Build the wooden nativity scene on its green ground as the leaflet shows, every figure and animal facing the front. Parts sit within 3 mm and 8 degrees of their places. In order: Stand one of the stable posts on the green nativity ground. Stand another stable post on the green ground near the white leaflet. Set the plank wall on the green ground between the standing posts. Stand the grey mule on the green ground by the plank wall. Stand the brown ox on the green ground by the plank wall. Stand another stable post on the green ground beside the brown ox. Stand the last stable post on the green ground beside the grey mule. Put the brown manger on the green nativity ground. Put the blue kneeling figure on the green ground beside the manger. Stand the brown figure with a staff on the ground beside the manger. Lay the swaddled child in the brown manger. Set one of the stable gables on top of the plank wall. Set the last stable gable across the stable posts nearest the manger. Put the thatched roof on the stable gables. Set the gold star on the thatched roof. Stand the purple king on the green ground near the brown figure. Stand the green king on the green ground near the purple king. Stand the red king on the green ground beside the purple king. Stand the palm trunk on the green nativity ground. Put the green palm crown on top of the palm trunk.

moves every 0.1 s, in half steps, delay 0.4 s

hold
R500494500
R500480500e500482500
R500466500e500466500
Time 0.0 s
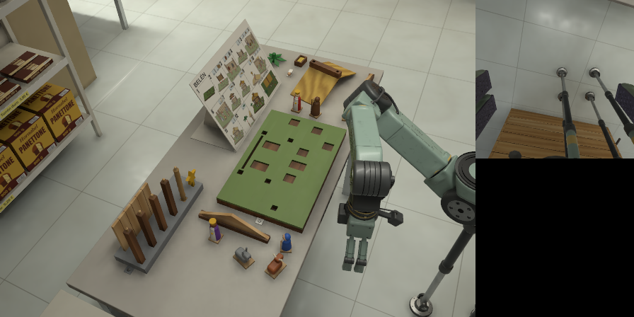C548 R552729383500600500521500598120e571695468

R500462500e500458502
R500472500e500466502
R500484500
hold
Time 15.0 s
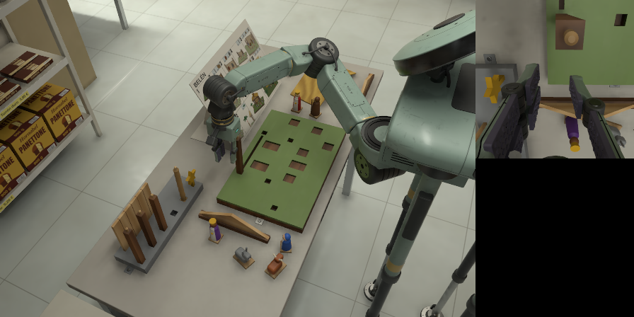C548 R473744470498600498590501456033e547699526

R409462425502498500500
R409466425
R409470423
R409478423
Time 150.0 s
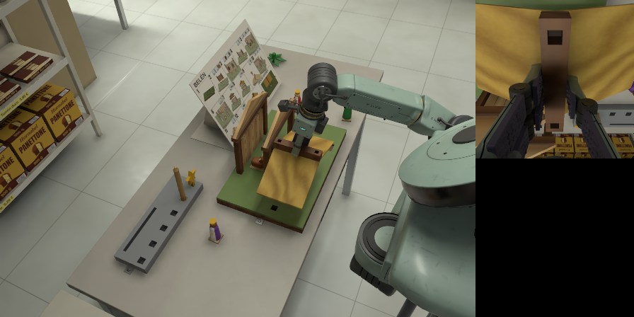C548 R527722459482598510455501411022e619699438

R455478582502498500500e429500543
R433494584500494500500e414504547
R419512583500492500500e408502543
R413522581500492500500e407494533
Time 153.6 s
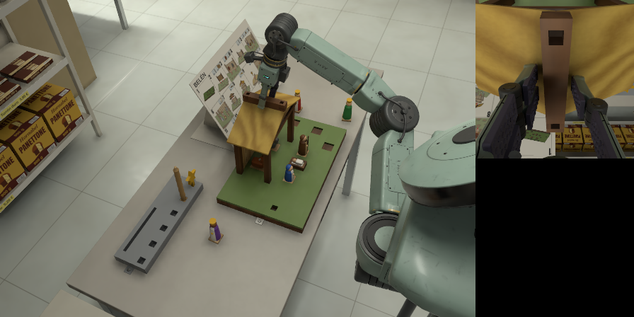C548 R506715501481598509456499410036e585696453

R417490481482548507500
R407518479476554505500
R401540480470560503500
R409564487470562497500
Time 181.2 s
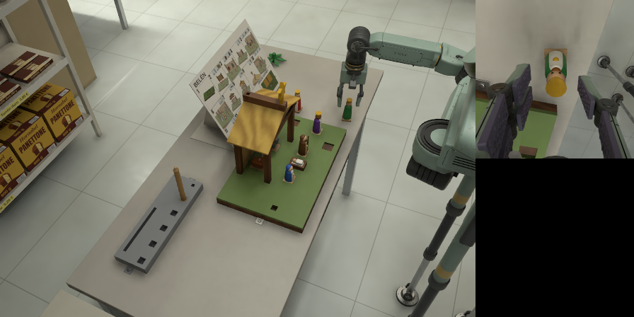C548 R582765550500600500597500477050e666715518

hold
hold
R500498500500500500460
R500500500500500500460
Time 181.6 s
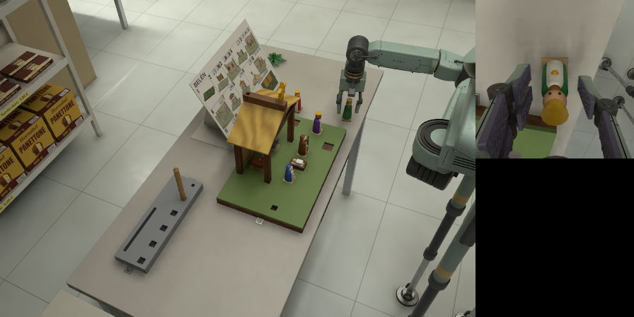C548 R582772550500600500597500477050e666719518

R500500500500500500460
R500500500500500500460
R500500500500500500463
hold
hold
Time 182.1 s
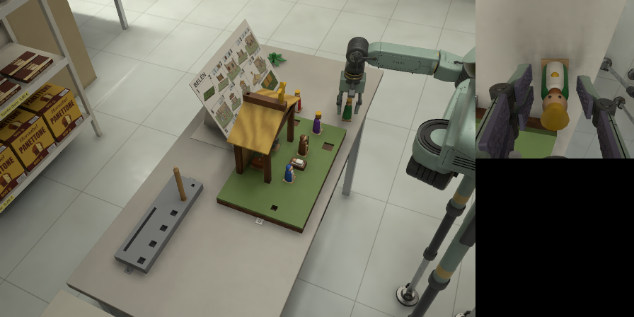C548 R582773550500600500597500477045e666719518

hold
hold
hold
hold
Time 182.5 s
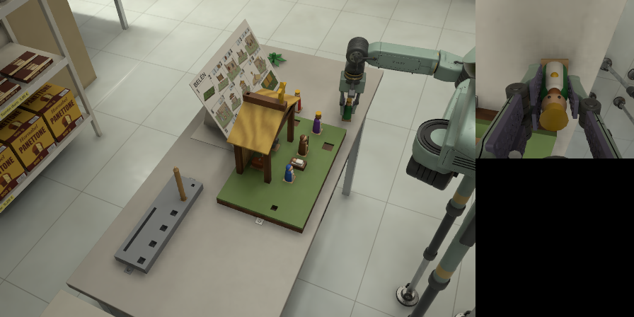C548 R582773550500600500597500477026e666719518

hold
R498480500500502498500
R494464498500506498500
R484462497502516500500
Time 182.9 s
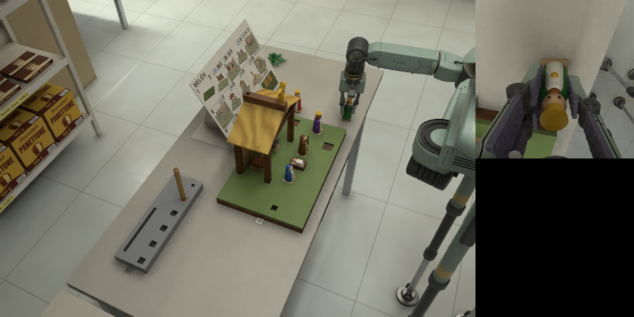C548 R582773550500600500597500477025e666719518

R472470495500530500500
R454476494500546500500
R440478490500560500500
R436480488500566500500
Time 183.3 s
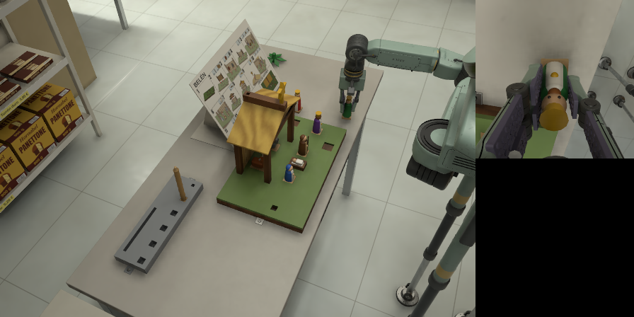C548 R582769550500600500597500475025e665717518

R433482486500568502500
R432486488500570502500
R434490488500570500500
R434492488500568500500
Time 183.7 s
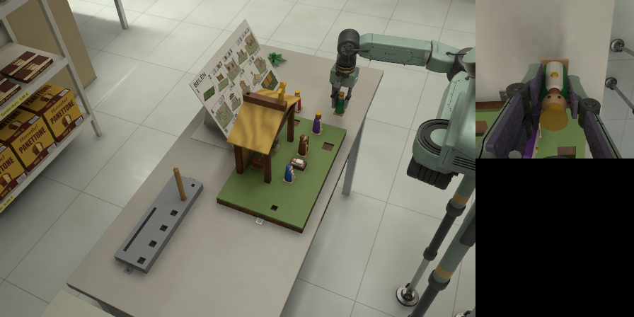C548 R572763549501600500584499446025e658711522

R433496486502570502500
R435502486502568502500
R436504488500568500500
R436508488500568500500e440500512
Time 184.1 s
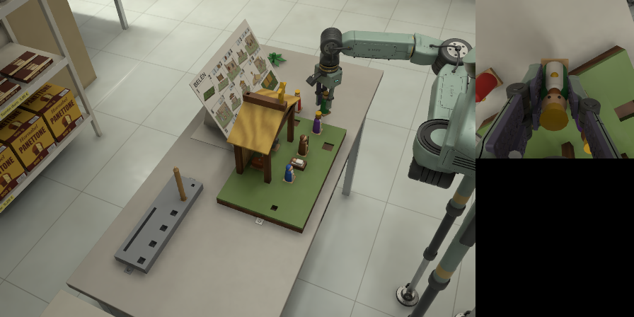C548 R558760546501600500547499412025e646705525

R440510488500564500500e446516514
R452510488502554502500e456512510
R468506491502538502500
R482502495500522502500
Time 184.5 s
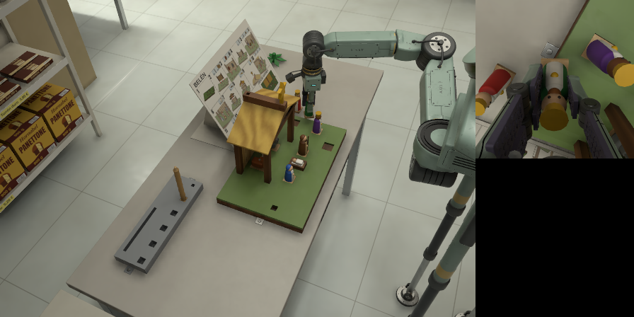C548 R544760543500600500497500400025e632701527

hold
hold
R500500500
R500502500
